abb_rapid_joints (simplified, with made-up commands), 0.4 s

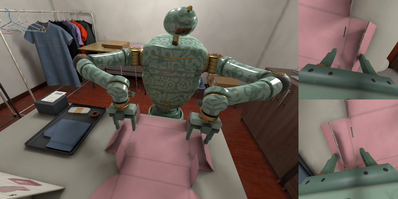R joints 111 45 -96 108 123 -98 93, 531 -180 814, 1 8 -100, 0 100 8, 70. L joints 112 38 -97 105 123 -97 96, 535 145 815, 1 -7 -100, 0 100 -7, 70. Torso joints 156. Base. Camera 967 -8 1266, -83 -13 -54, -17 98 4
T_ROB_R: MoveAbsJ [111.3,44.6,-95.8,107.8,122.8,-98.0,93.0], v10, fine, tool0;
T_ROB_R: g_MoveTo 69.8;
T_ROB_L: MoveAbsJ [112.3,38.3,-96.9,105.4,122.9,-97.1,96.3], v10, fine, tool0;
T_ROB_L: g_MoveTo 70.1;
Set_torso [156.0];
Set_base [0.0,0.0,0.0];

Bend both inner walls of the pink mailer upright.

T_ROB_R: MoveAbsJ [108.0,58.0,-91.4,107.4,125.7,-95.5,77.8], v200, fine, tool0;
T_ROB_R: g_MoveTo 29.7;
T_ROB_L: MoveAbsJ [108.9,52.8,-92.5,107.5,124.8,-94.2,82.5], v200, fine, tool0;
T_ROB_L: g_MoveTo 30.1;
Set_base [-0.1,-0.1,0.0];
